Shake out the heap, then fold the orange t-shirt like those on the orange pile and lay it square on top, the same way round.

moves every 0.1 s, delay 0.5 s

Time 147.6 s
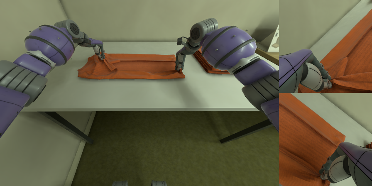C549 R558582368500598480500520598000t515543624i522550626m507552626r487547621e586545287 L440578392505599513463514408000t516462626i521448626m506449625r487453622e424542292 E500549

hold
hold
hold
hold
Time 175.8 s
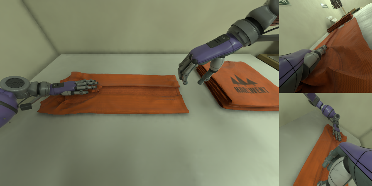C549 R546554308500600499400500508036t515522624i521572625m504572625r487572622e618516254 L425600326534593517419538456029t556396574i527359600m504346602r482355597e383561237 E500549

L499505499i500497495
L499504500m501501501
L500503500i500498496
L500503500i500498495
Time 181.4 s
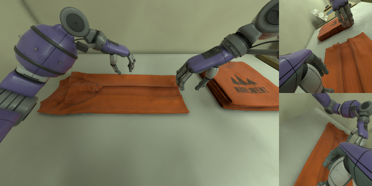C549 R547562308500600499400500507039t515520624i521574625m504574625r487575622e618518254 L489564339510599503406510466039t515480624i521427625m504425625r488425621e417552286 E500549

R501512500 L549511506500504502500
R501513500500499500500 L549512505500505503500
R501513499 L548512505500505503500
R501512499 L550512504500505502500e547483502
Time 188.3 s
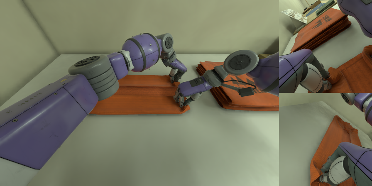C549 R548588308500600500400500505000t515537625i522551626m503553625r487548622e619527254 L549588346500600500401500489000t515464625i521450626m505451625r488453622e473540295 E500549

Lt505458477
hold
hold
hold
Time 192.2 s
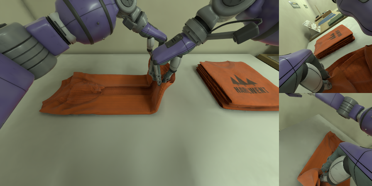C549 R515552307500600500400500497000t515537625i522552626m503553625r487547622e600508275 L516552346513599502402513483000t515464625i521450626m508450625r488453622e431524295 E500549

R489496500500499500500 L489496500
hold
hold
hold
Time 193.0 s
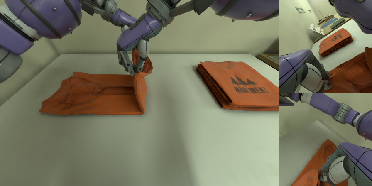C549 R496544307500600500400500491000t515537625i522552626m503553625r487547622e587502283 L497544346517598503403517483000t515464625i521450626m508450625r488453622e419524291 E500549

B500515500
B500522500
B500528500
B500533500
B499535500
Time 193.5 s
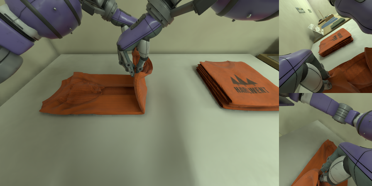C549 R496544307500600500400500491000t515537625i522552626m503553625r487547622e586502283 L497544346517599503403517483000t515464625i521450626m508450625r488453622e418524291 E500549

B499535500
B500533500
B500529500
B500524500
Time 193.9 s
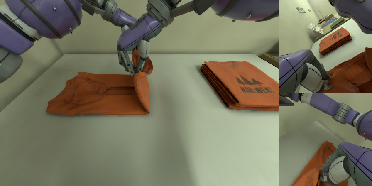C549 R496544307500600500400500491000t515537625i522552626m503553625r487547622e585502283 L497544346517599503403517483000t515464625i521450626m508450625r488453622e417524291 E500549

B500519500
B500512500
hold
hold
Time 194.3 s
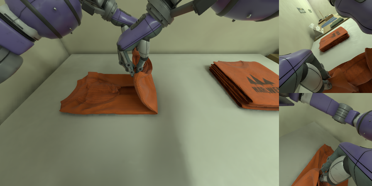C549 R496544307500600500400500491000t515537625i522552626m503553625r487547622e586502283 L497544346517598503403517483000t515464625i521450626m508450625r488453622e418524291 E500549

hold
hold
hold
hold
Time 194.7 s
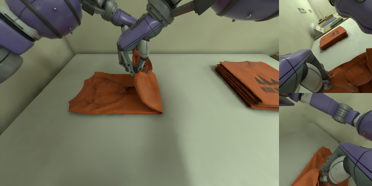C549 R496544307500600500400500491000t515537625i522552626m503553625r487547622e587502283 L497544346517598503403517483000t515464625i521450626m508450625r488453622e420524291 E500549

hold
hold
hold
hold
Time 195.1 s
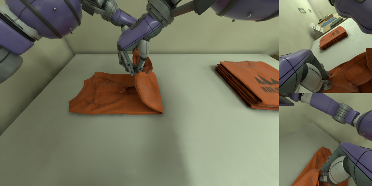C549 R496544307500600500400500491000t515537625i522552626m503553625r487547622e587502283 L497544346517599503403517483000t515464625i521450626m508450625r488453622e419524291 E500549

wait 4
R493501500 L493501500
R485503500500500499500 L485503500500500499500
R474505500 L474505500500500498500
R467506500501499498500 L468506500500500497500
R465507500501499498500 L465506500500500497500
R465507500 L465506500501500498500
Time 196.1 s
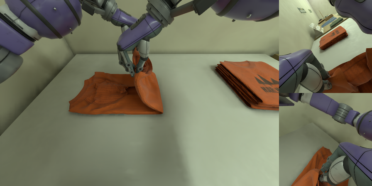C549 R495544307500600500400500491000t515537625i522552626m503553625r487547622e586502283 L497544346517599503403517483000t515464625i521450626m508450625r488453622e419524291 E500549

R465507500500500498500 L465507500501500498500e480505487
R465507500500499498500 L465508500500500497500
R465510500501499498500 L465510500500500497500
R467513500501500498500 L467513500500500497500
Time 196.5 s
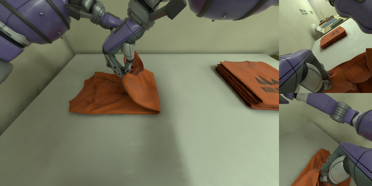C549 R483546307503600500401503490000t515537625i522552626m503553625r487547622e575500288 L485546346520598503404521483000t515464625i521450626m508450625r488453622e411528287 E500549

R469516500501500498500 L470516500501500496500
R470518500500500497500 L470519500501500495500
R471520500500500497500 L471520500501500495500
R471521500501500497500 L471521500500500496500e489509487
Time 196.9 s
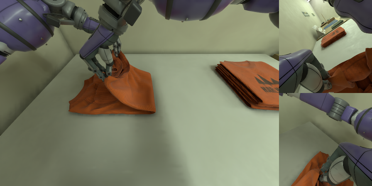C549 R469550307506600500401506489000t515537625i522552626m503553625r487547622e561500292 L470550346524597504405525483000t515464625i521450626m508450625r488453622e403531281 E500549

R473523500501500497500 L474522500500500496500
R476525499501500497500e472520503 L476524500501500496500
R479527500501500497500e475527504 L479527500501500495500
R481528500501500497500e479532504 L481527500501500496500
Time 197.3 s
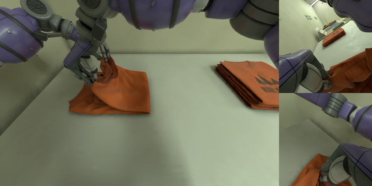C549 R456557307510600500401510489000t515537625i522552626m503553625r487547622e546502293 L458557346530595506406531483000t515464625i521450626m508450625r488453622e398537275 E500549

R485524500e482528502 L486523500501500497500
R489518499500500498500e487520500 L490517500500500498500
R495508500e492506499 L495509500
R498503500e499501499
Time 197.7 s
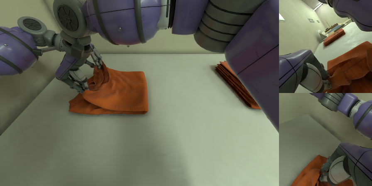C549 R446567307515599501402515489000t515537625i522552626m503553625r487547622e534509294 L448567346536593507409537483000t515464625i521450626m508450625r488453622e394541271 E500549

hold
hold
hold
L500500500500500499500
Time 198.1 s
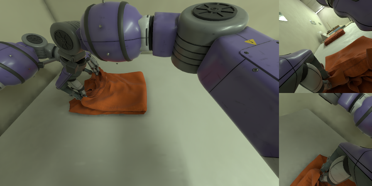C549 R441575307518598501402518489000t515537625i522552626m503553625r487547622e528518295 L443575346540592507410540484000t515464625i521450626m508450625r488453622e394545270 E500549

hold
hold
hold
hold
hold
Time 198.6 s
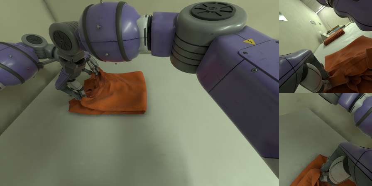C549 R441575307517598502402517489000t515537625i522552626m503553625r487547622e528518295 L443574346540592507410540484000t515464625i521450626m508450625r488453622e394545270 E500549

R497501499 L497501501500499502500
R493502498e494507499 L493501502500499503500
R491503498500499500500e492512499 L491502502500499504500
R491503498e491511499 L491502502499499504500
R491503498 L492503502499498504500
R492503499501499500500 L492502502499498503500
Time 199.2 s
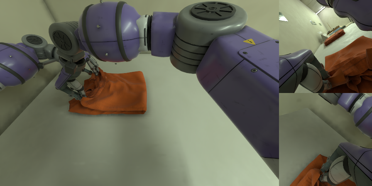C549 R441575307517598502402518489000t515537625i522552626m503553625r487547622e528518295 L443574346539592507410540483000t515464625i521450626m508450625r488453622e394545270 E500549

R495502499 L495500501500499502500
R498501499 L498500500
hold
hold
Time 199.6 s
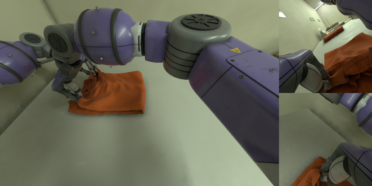C549 R437576306518598502402518489000t515537625i522552626m503553625r487547622e524521294 L439575347534594507408535481000t515464625i521450626m508450625r488453622e394543270 E500549

R499500501500500501500i496473486 L498500500500500501500t505459478
R497500501t505536482i497480490m502492495r500504500 L497499500499500502500t504466484i497519491m497509495r499496500
R497500500t502511494i499500498m501506499r499515501 L497499500499500502500t501489495i499500498m497494499r499485501
R496499499499500501500t500486499i499517500m500519500r499522501 L497499500500500502500t500513500i499481500m497480500r499476501
R496499500t500479500i499522500m500517500r500520500 L496500500500500503500t500519500i500476500m498476500r500477500
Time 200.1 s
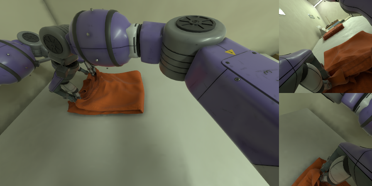C549 R436576306517598503402518488000t515537625i522552626m503553625r487547622e523521294 L438575347532594507408533480000t515464625i521450626m508450625r488453622e394543270 E500549

R496500500t500475501i499522499m500517500r502511499 L497499501499500503500t500523501i499476499m498480500r501485499
R497500500t500488500i500511499m500508500r501508499 L497499501499500502500t500511500i500488499m499491500
R497500500500500501500t500497500i500503499 L497499500499500502500t500503500i500497500m500498500
R497499500t500502500r500504500 L497500499500500503500t500499500
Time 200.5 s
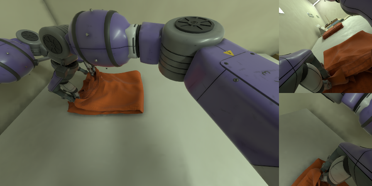C549 R435576306516599503402517488002t515539624i522554626m504557625r486556622e522522293 L437575347530595506407531480001t515463624i522448626m506446625r487444622e394543270 E500549

R497499500 L497500500500500503500
R497499500500500501500t500501500 L497499500499500503500i500501500
R496500500 L496499500
R497500500 L497499501500500502500
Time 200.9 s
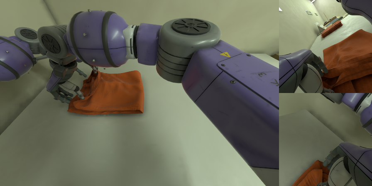C549 R433576306515599502402515488044t515517624i521576625m504576625r487574622e521522293 L435575347526596505406527480044t515483624i521424625m504424625r488424622e394541271 E500549

R497500500500501501500 L497499501500500502500
hold
R499500500500500500500
hold
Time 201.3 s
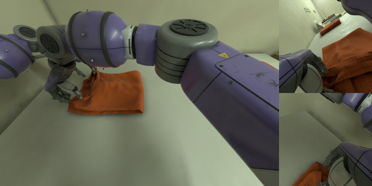C549 R432576306514599502402514488042t515518624i521576625m504576625r488576622e520523293 L433575347523597505405523480043t515482624i521425625m504425625r488424622e394540271 E500549

hold
R500494500500500502500 L498494499499499502500
R499487500499500503500 L497487499499499505500
R500479500499500504500 L496480499499499507500
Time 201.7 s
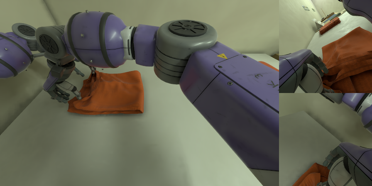C549 R431576306513599502402513488043t515518624i521576625m504576625r488576622e520523293 L433574347521598505404521480043t515482624i521425625m504425625r488424622e394540271 E500549

R503476499499500505500 L497477499499499507500e500482502
R512476497500500505500 L501478498499498505500
R519479496500500503500 L506480497499497503500
R523483495500500502500m500499500 L509484495499497501500
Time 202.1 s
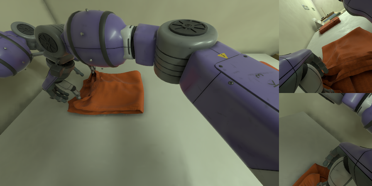C549 R431573306511599501401511488043t515518624i521576625m504576625r488576622e520522293 L432572347518598504404518479043t515482624i521425625m504425625r488424622e394538272 E500549

R525483494499500502500 L508483495500497501500
R526483494499500502500 L509484496
R526483494499500502500 L510484496500498501500
R526484494 L510485495499497501500
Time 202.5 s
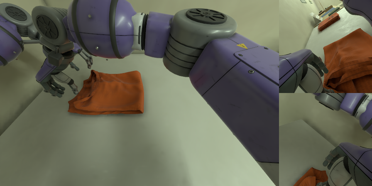C549 R435564305505600501401505488043t515518624i521576625m504576625r488576622e528518295 L432564346510599503404511476043t515482624i521425625m504425625r488424622e394533272 E500549

R525484494499500501500 L508485495
R520486495 L507488496500498500500
R514490497500500501500 L506491498
R507496499 L503495499500499500500
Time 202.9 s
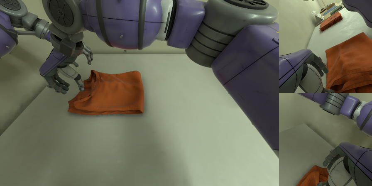C549 R445557303502600500401502488042t515518624i521576625m504575625r488576622e540515297 L436557344509600503404509472043t515482624i521425625m504425625r488424622e393531271 E500549

R502499500
R500500500
hold
R501500500
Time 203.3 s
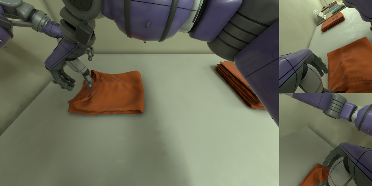C549 R453552300500600500401500488042t515518624i521576625m504575625r488576622e550512297 L439552343508600503405508469043t515482624i521425625m504425625r488424622e392529270 E500549

R505503503 L500502499
R510506507 L500503498499500501500
R517510512 L501505497499500502500
R523512515 L502506496499501502500
R525513515 L502507495499501502500
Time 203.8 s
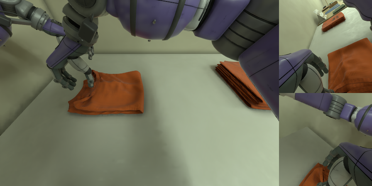C549 R454551300500600500401500488042t515518624i521576625m504575625r488576622e551512296 L439551343508600503405508469043t515482624i521425625m504425625r488424622e392529270 E500549

R525513515 L501506495
R525513516 L501506495500500502500
R525513516499501500500 L502507495499500502500
R525514516 L502508494499501502500
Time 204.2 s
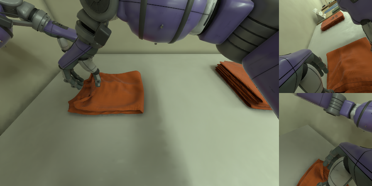C549 R461555305500600500401500488042t515518624i521576625m504575625r488576622e557515297 L439553341506600502405506469043t515482624i521425625m504425625r488424622e392529270 E500549

R524515517 L503509494499501502500
R521516518 L505510493499501503500
R519517519 L507513492499501504500
R518518519500501500500 L508515491499501505500e498501497
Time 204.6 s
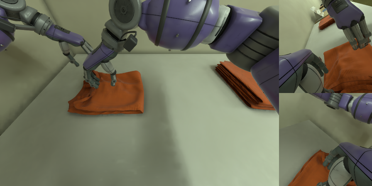C549 R471560311500600500401500488042t515518624i521576625m504575625r488576622e565520296 L440556339503600501405503470043t515482624i521425625m504425625r488424622e391530269 E500549

R517519520 L509517490498501505500e498500497
R516519519501501500500 L510518489498501505500
R513520516 L510519490499501504500
R509523511 L512522490499501504500
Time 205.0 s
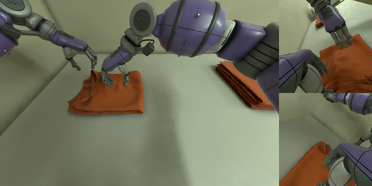C549 R480567318500600499401500489042t515518624i521576625m504575625r488576622e571525295 L442560336499600499404499471043t515482624i521425625m504425625r488424622e390531268 E500549

R505524505 L513524491499501504500
R503521503 L512521493499501504500
R501515501 L508515495
R500509500 L504509497499500501500
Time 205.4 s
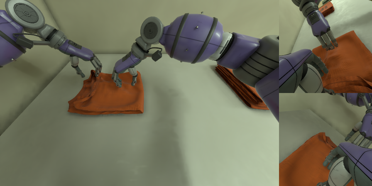C549 R487575326499600500400499490042t515518624i521576625m504575625r488576622e574530294 L445568332492600498404491473043t515482624i521425625m504425625r488424622e390532267 E500549

hold
hold
hold
R500501500
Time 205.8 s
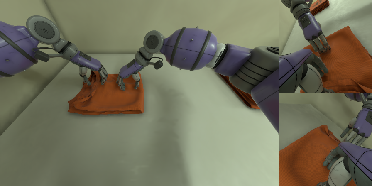C549 R488583328500600500400500490042t515518624i521576625m504575625r488576622e574535294 L450576329487599496405486474043t515482624i521425625m504425625r488424622e390535268 E500549

R500502500
R500503500
R500503500
R500503500
R500504500
R500504500
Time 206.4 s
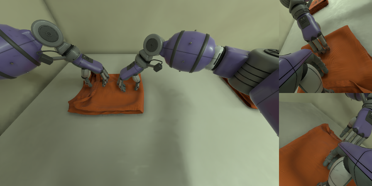C549 R488585328500600500400500490042t515518624i521576625m504575625r488576622e574535294 L450577329486599496405486474043t515482624i521425625m504425625r488424622e391535268 E500549

R500504500
R500503500i500499501
R500503500
Rm500501500
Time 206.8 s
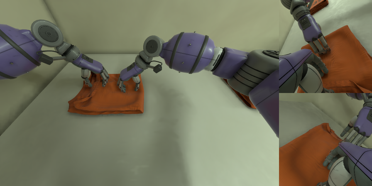C549 R488586328500600500400500490042t515518624i521576625m504575625r488576622e574536294 L450577329486599496405486474043t515482624i521425625m504425625r488424622e391535268 E500549

hold
R501503500
hold
hold
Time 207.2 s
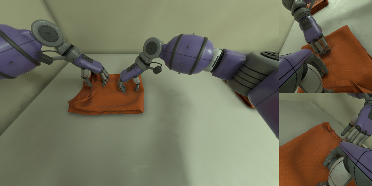C549 R488587328499600500400499490042t515518624i521575625m504575625r488576622e574537294 L450577329486599496405486474043t515482624i521425625m504425625r488424622e391535268 E500549

R500502500r500500499
Rm500500501
R500503500i501500499 L500501500
L500503500
Rm500501500 L499507500501501500500
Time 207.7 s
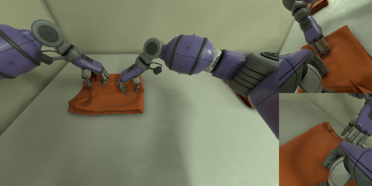C549 R488587328499600500400499490042t515518624i521575626m504575625r488575621e574537294 L450577329486599496405486474043t515482624i521425625m504425625r488424622e391535268 E500549

Rr500501501 L499511500
R500503500i500501500 L498512500
L496510500
Ri500501501 L492509500
L490507500
R501504500 L489505501
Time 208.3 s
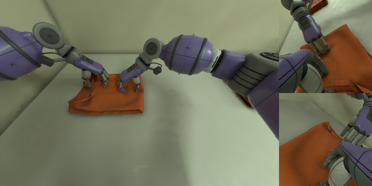C549 R488587328499600500400499490042t515518624i521575625m504575625r488576621e574537294 L450580328486599497404486474043t515482624i521425625m504425625r488424622e390536267 E500549

Rr499500500 L488502501m500501500
R500503500 L487501500
L487501500e496496495
R500504500 L487501500m500502500
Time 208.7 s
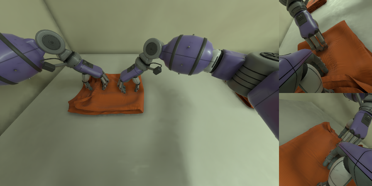C549 R488587328499600500400499490042t515518624i521575625m504575625r488576622e574537294 L447583328487599497404486474043t515482624i521425625m504424625r488424622e389537266 E500549

R501504500r500499500 L487501501
L489501500
L491501500i499502500
L494501501
